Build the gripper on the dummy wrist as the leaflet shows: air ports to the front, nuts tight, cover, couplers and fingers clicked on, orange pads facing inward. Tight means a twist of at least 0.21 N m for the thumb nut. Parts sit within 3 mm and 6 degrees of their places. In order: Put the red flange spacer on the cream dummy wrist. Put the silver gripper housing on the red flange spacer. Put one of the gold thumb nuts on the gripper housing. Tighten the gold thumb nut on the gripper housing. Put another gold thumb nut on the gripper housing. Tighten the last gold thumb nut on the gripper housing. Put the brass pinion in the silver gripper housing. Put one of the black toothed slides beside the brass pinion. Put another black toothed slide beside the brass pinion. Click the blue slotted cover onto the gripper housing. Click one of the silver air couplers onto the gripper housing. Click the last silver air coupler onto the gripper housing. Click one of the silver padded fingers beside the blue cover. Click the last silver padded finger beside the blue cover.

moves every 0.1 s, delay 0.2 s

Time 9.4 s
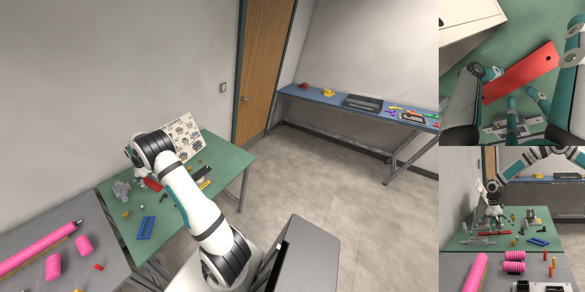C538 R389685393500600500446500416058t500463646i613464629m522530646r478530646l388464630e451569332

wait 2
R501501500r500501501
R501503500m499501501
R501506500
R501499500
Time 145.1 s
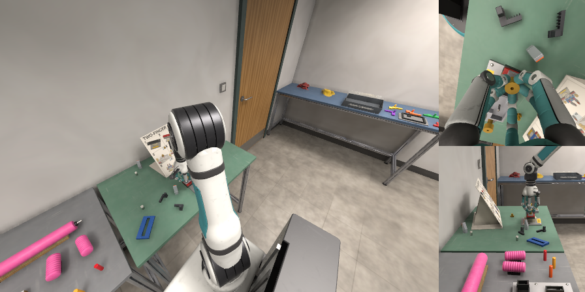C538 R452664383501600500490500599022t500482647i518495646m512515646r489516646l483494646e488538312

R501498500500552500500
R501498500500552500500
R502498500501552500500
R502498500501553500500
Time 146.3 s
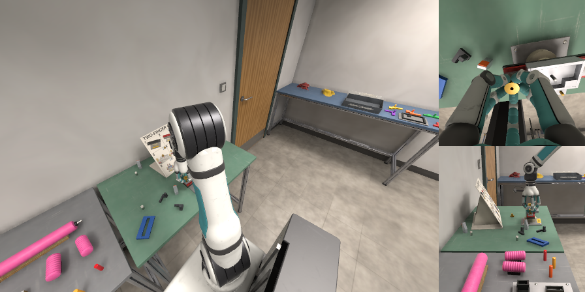C538 R451664383500600499593500463021t500482647i516490645m515512645r492517646l481498646e488538312

R502498499500523499500i484515489m478490488r505477488l524494487
R502498499500523500500i485516488
R502498499500518500500i485517488m477491487r504477487l525493486
R501498499500509500500t501517490r504476487l525492486
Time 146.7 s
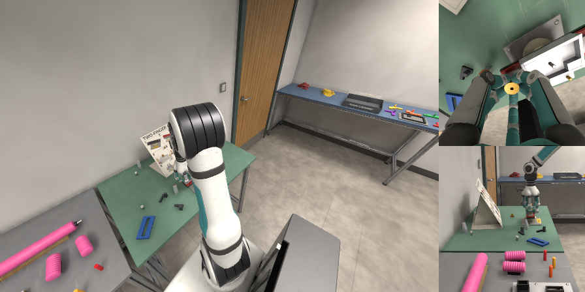C538 R452664383500600499575500434021t500482647i516491645m514512646r492517646l481498646e488538312

Rt501517490i486518488m476492487r503476487l526491486
hold
Ri485517488m477491487r505477487
Rt500508496i492506496m491494495r503490495l512499495
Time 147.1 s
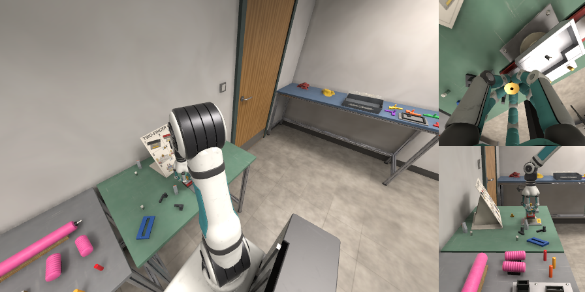C538 R451664383499600499568500426021t500482647i516491645m514512646r491517646l481498646e488538312

Rt500499500i500499500m500499500r501500500l500501500
Rm500501500r500501500
Ri501500500m500501500l499499500
Rt500500499m499502499r499500499
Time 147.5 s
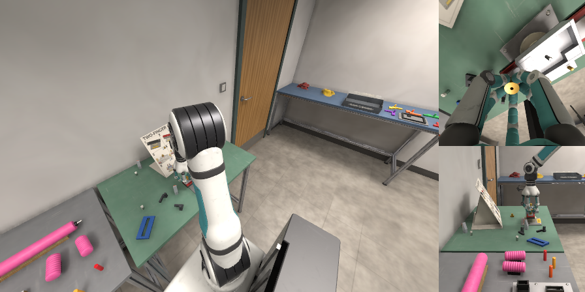C538 R451664383499600499567500426024t500480647i517490646m516512646r491518647l480498647e488538312

Rt500499499i501501499m500502499r499501499l499498499
Rt500495499i505500499m501505499r496504499l496497499
Rt500493499i508501499m501508500r495504500l495495499
Rt500496500i507501501m500506501r495502501l496496500
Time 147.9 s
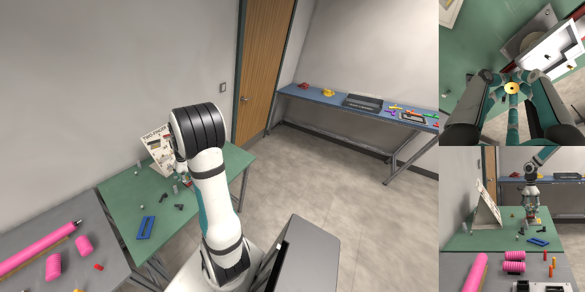C538 R451664383500600499567500426028t500478646i519490646m516515645r490520646l478497646e488538312

Ri503502501m499504501r497500501l498497501
hold
hold
Rl501500500
hold
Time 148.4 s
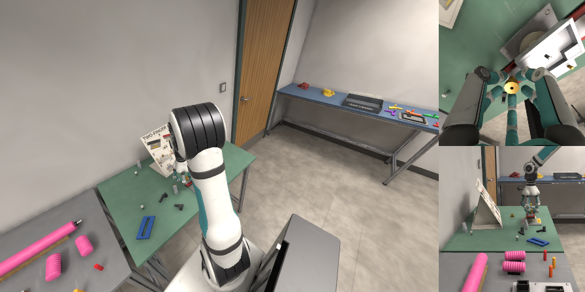C538 R451664383500600499567500425037t500474646i524492646m516521646r485521646l475493647e488538312

hold
R501494500
R501485500l500499500
R501481500
R502483499
R501489499
hold
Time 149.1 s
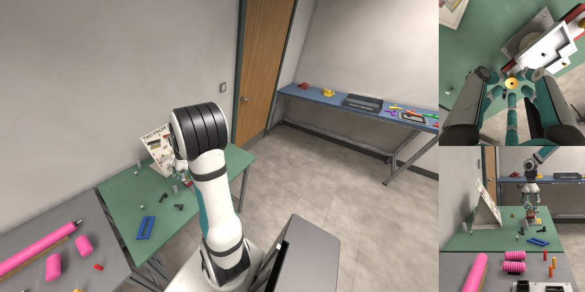C538 R451658383499600499567500425037t500474646i524492646m516521646r485521646l475492647e489537309

hold
R501499500
Rt500496502i506498503m502503502r497503502l494498502
Rt500479506i526492506m511517506r488516506l470491506
Rt500461506i555483502m525535506r476533505l444482501
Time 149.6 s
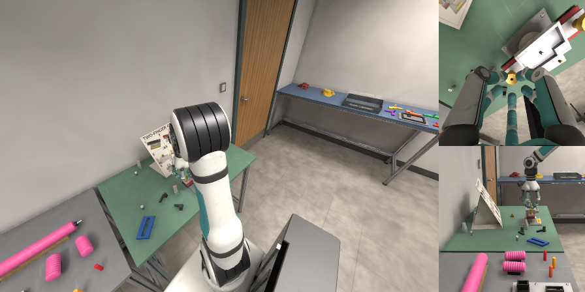C538 R451656383500600499567500425037t500474646i524492646m516521646r485522647l475492647e490537308

Rt500449500i570478489m531542500r469542500l428477486
Rt500458495i557481483m527536494r473537494l441481479
Rt500473494i533489484l464488481
Rt500487496i515495490r492511496l484495489
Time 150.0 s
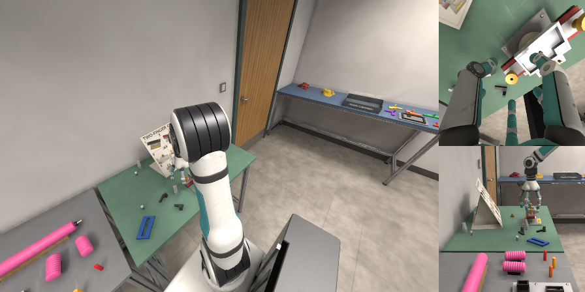C538 R451656383500600499567500425126t500428652i584473648m542557652r459557652l414472646e490537308

Ri512496491l493498494
Rl497499497
Rt500502500i506498495m499500500
R501497500t500506500m497497500r502496500
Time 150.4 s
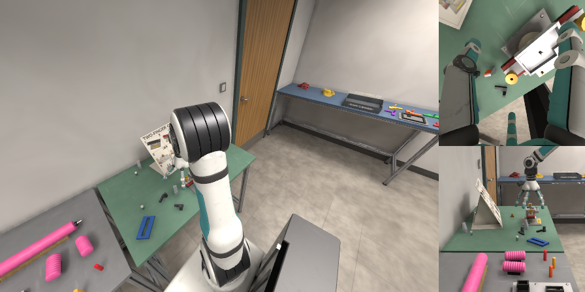C538 R451656383500600499567500425158t500409647i609465633m553572646r447573647l389464631e490537308

R501495500t500509500m495494500r505494500
R501493501501500500500t500510500m494492500r506492500
R502492503503499501500t500510500m494492500r506492500
R502493506504498502500t500508500m494491500r506491500
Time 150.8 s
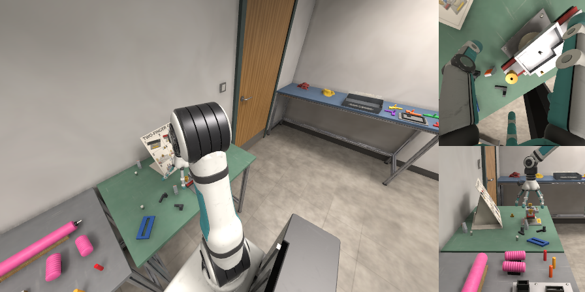C538 R452655383500600499567500425151t500417647i613463629m549567647r451568647l390464632e490537307

R503496509505498502500t500506500m494491500r506491500
R503498512506497503500t500505500m493491500r506492500
R503498513508497503500t500506500m493491500r506492500
R504498513508497503500t500507500m493491500r506492500
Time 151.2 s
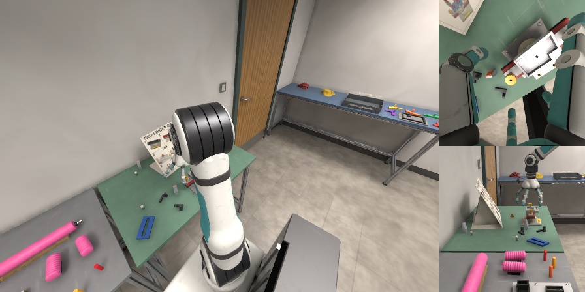C538 R452653387497600506569506427127t500427647i613463629m541557647r458558647l390464632e491536306

R504498513508496503500t500507500m493491500r506491500
R504498514509496503500t500508500m493490500r506491500
R503498515509497502500t500508500m493490500r507491500
R504499516509497502500t500508500m493490500r507491500
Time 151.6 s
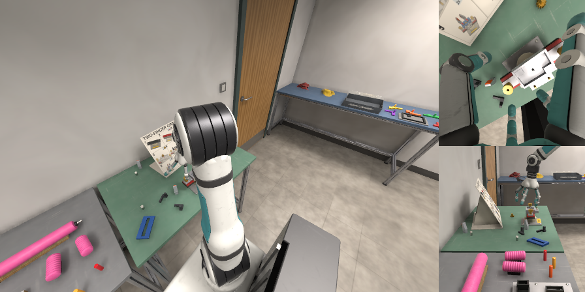C538 R453652393492598517572518433105t500435647i613463629m533546647r465548647l390464632e493535304

R504499517508496501500t500508500m493490500r507491500
R504499518507496500500t500509500m493490500r507490500
R504499519506496500500t500510500m493490500r507490500
R504499519504496499500t500510500m493491500r507490500
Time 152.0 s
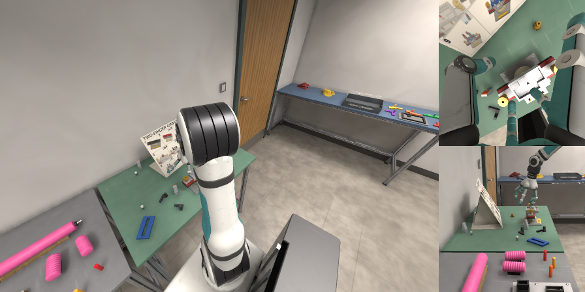C538 R454652401489595529575527440080t500445647i613463629m525534647r473537647l390464632e493536305

R504499518503496498500t500511500m493491500r507490500
R504499518503496498500t500511500m493490500r507490500
R504500518503496498500t500511499m497495499r507490499
R504500519503496498500t500511499m497495499r504495499
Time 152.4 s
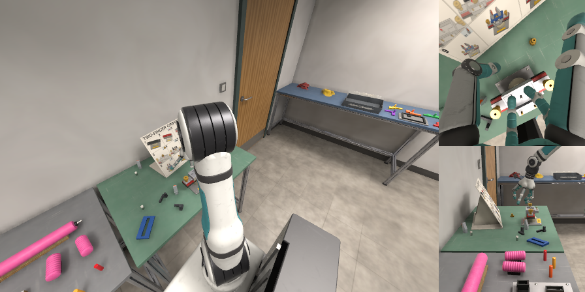C538 R456652410489594533579529446053t500458647i613463629m517524647r481526647l390464632e492537310

R504501519502496498500t500511500m498497500r504495500
R504500519503496498500t500511500r502498500
R504501518504496498500t500501499m498498499r502497499
R504502517504496499500t500506497i498501502m495494497r505494497l500500499
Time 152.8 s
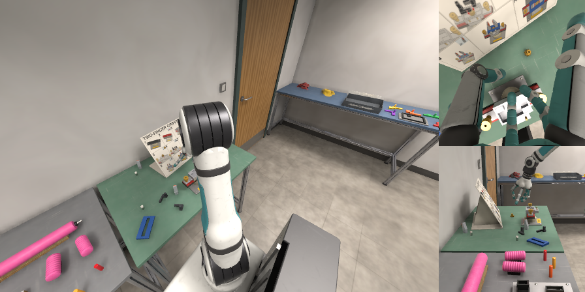C538 R457652418489593536583528452033t500472647i613463629m513518647r487518647l390464631e491539315

R504503518505496499500t500502500i500501500m499500500r500499500l498499498
R504504518506496499500i500500499m501501501r499501501
R504505517506496499500t500501502i501500499
R504506516506496500500t500502499i500499500m499498499r501498499
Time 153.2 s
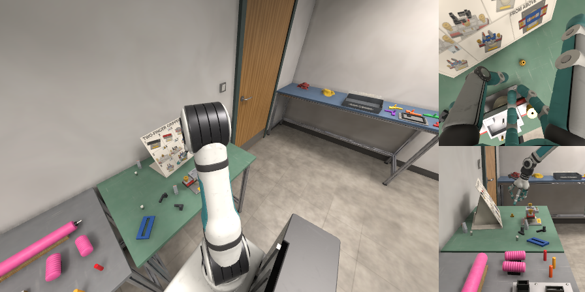C538 R459653426489590541587529459024t500477645i612464630m511515646r489515646l391465633e491541320

R503508515506496500500t500508496i497501503m495493496r505493496l501500501
R503510514505497500500t500501500i499500500m501501500r500501500l498499498
R503513512504498499500i501500499r498503501
R503514510504498499500l498500498
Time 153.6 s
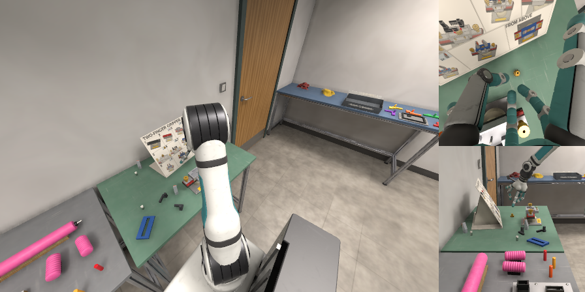C538 R460657434487587548589532467017t500482644i611464631m509513644r490513645l389464631e490544325

R502515506503498500500l499500499
R502514503502499500500
R501513502
R500510501501500500500
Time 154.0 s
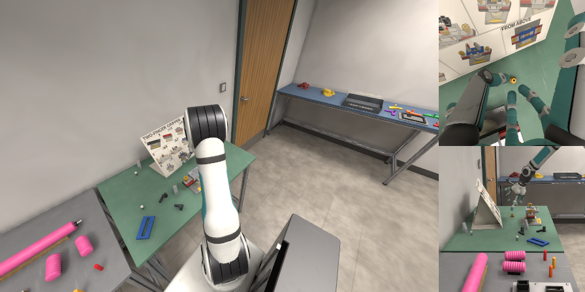C538 R461664438486585551590532471026t500479646i613463629m512517646r488517646l388463629e490547330

R500509500
R501507499
R501505499
R501503499
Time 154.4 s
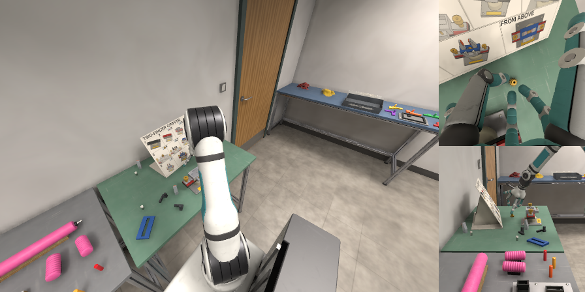C538 R461668439486584552590532471026t500479646i613463629m513517646r488517646l387463629e489549332

R500502499
R500501499
hold
R501499499
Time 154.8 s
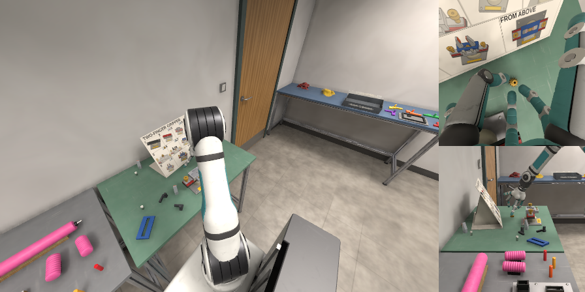C538 R461670439486584552590532471026t500479646i613463629m513517646r488517646l387463629e489549333

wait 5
R501501500497499499500
R502503502492497497500
R503505504487496495500
R504507505484495493500
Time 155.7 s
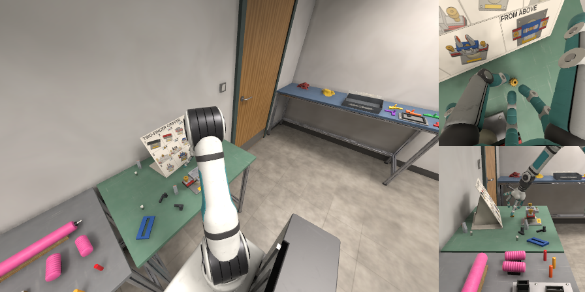C538 R461671439487586549591530471026t500479646i613463629m513517646r488517646l387463629e489551335

R504508506482495492500
R504508506481494493500
R504509506481494494500
R504510505482495495500
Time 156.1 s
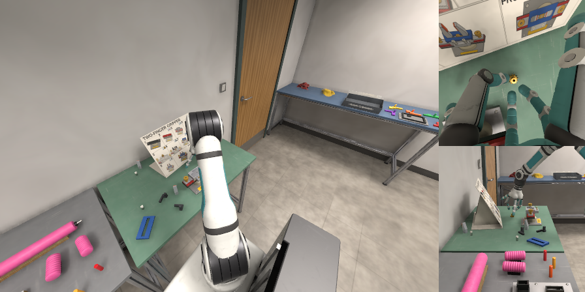C539 R463675441494597522596511474026t500479646i613463629m513517646r488517646l387463629e487559344

R503513503487496496500
R502516501492497498500
R501514499496499499500
R501510499
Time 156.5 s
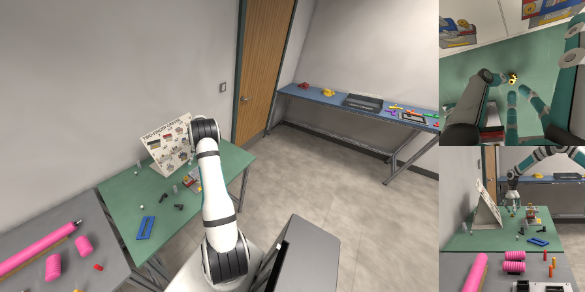C539 R464680442499600502598501478026t500479646i613463629m513517646r488517646l387463629e485571353

R500505499
hold
hold
hold
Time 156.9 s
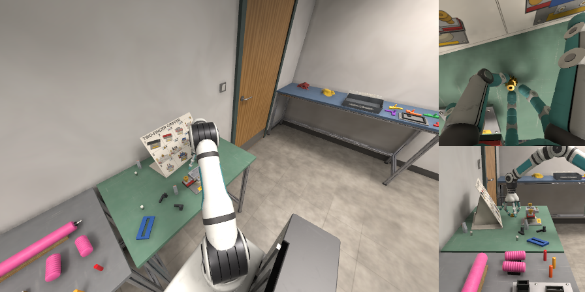C539 R464685442500600500598500479026t500479646i613463629m513517646r488517646l387463629e485574355

hold
hold
R500498498
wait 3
R500499499t500503500m498498500r502498500
